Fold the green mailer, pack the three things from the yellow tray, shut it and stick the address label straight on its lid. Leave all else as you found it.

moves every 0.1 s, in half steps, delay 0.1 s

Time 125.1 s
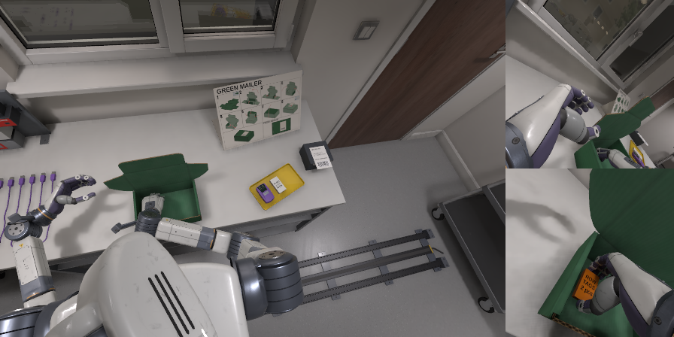C563 R430758321500600500473500596061t515509625i521585626m504585626r487584622l473582609e519717282 L385717330596509528527511404036t515479624i521428625m504428625r488427622l472425609e387716224

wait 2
Rt500506500i500497500m500498500r500499500
Rt499500500i500499500m500499500r500499500
Rt500498500i500502500m500502500r500502500l500502500
Rt500496500i500505500m500505500r500505500l500504500
Rt500495500i500507500m500507500r500509500l500510499
Rt500495500i500504500
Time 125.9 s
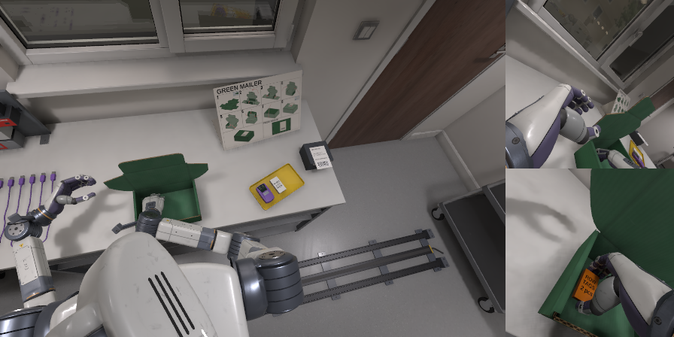C563 R430758321500600500473500596069t515505625i521589626m504589626r487587622l473586609e519717282 L385717330596509528527511404036t515479624i521428625m504428625r488427622l472425609e387716224

Rm500502500l500505499
Rr500501500l500502499
hold
hold
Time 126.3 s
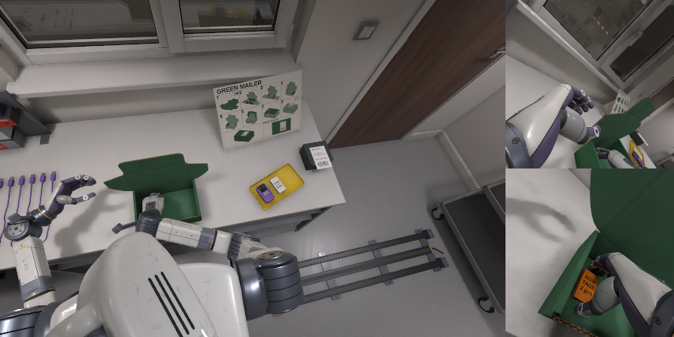C563 R430758321500600500473500596076t515501625i521592626m504592626r487593622l473592608e519717282 L385717330596509528527511404036t515479624i521428625m504428625r488427622l472425609e387716224

R499476498
R501434496
R502398493e489492516
R506388492e484490522
